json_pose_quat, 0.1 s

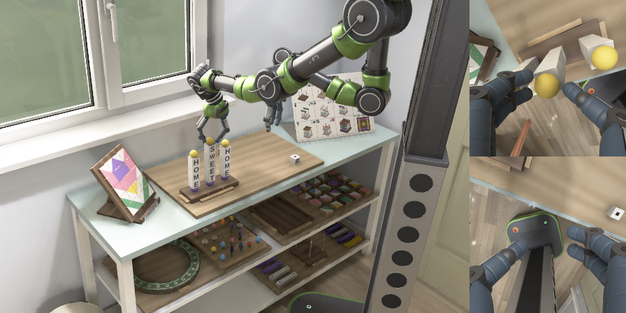R 383 -214 278, 0 0 -100, -16 -99 0, 43, tips 0 -31 145, 12 29 147, -12 29 146. L 582 -106 241, 14 7 -99, -89 -42 -16, 33, tips 0 26 145, 12 -24 146, -12 -24 147. Base. Camera 104 1421 1075, 21 -84 -49, -96 -26 3
{"right": {"position": [0.383, -0.214, 0.278], "rotation": [0.001, -0.997, 0.081, -0.001], "gripper": 0.043, "thumb": [0.000, -0.031, 0.145], "index": [0.012, 0.029, 0.147], "middle": [-0.012, 0.029, 0.146]}, "left": {"position": [0.582, -0.106, 0.241], "rotation": [0.069, -0.842, 0.533, -0.042], "gripper": 0.033, "thumb": [0.000, 0.026, 0.145], "index": [0.012, -0.024, 0.146], "middle": [-0.012, -0.024, 0.147]}, "base": [0.000, 0.000, 0.000]}

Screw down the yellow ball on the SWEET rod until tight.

{"right": {"thumb": [0.000, -0.030, 0.145]}, "left": {"position": [0.583, -0.106, 0.241], "rotation": [0.079, -0.969, 0.235, -0.016], "thumb": [0.000, 0.025, 0.145]}}
